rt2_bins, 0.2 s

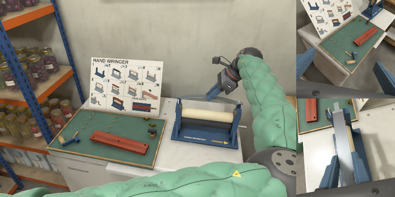R 606 -868 231, 19 53 -82, 94 -35 -1, 24. L 693 -11 382, 18 -79 -59, -98 -19 -4, 110. Base. Camera -77 -567 735, 82 -5 -58, -10 -99 -6

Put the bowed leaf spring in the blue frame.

0 128 128 118 128 128 128 255 128 128 128 128 128 128 0 128 128 128
